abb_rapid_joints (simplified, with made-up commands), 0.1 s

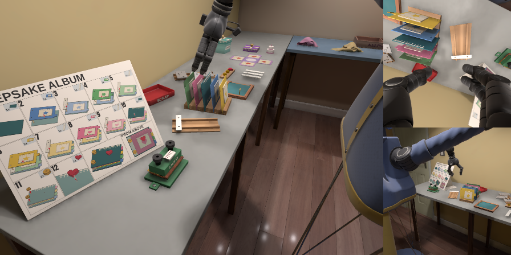R joints 126 47 -117 136 -73 -3 68, 634 -233 246, 34 -2 -94, -29 95 -13, 68, tips 0 -46 177, 15 44 178, -15 44 178. Torso joints 661. Base. Camera 303 552 509, 36 -77 -54, -90 -43 1
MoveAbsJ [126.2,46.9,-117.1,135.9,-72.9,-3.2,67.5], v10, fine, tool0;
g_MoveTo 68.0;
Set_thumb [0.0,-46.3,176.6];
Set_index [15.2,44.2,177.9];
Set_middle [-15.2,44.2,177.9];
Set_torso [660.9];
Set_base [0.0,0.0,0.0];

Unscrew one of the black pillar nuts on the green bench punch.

MoveAbsJ [124.4,42.1,-114.9,137.3,-71.0,-3.7,57.5], v300, fine, tool0;
g_MoveTo 68.1;
Set_thumb [0.0,-47.3,176.6];
Set_index [15.2,45.2,177.9];
Set_middle [-15.2,45.2,177.9];
Set_base [0.1,0.0,0.0];
